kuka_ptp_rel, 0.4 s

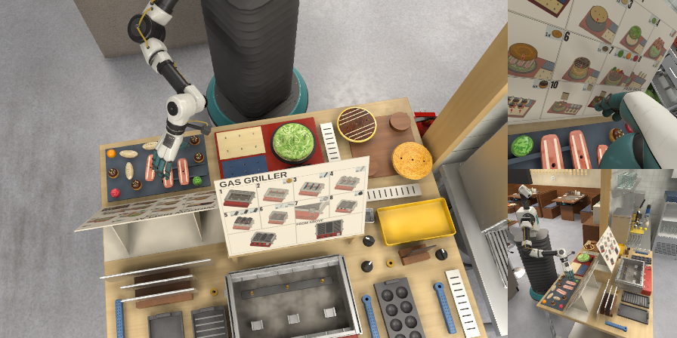R joints -3 61 89 24 -74 75, 386 -651 129, 0 -2 -100, 35 -94 2, 96, tips 15 -19 120, 21 111 121, 4 112 123, -13 113 118, -28 110 99. Torso joints 413. Base. Camera 1029 -799 1538, -30 22 -93, 63 78 -2

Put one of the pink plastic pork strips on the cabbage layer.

PTP_REL {A1 -10.27, A2 3.28, A3 -3.00, A4 7.84, A5 24.83, A6 -18.12}
SET_thumb({thumb_x 0.0, thumb_y 0.5, thumb_z -0.2})
SET_index({index_x 0.0, index_y 1.0, index_z -0.7})
SET_middle({middle_x -0.2, middle_y -0.4, middle_z -0.9})
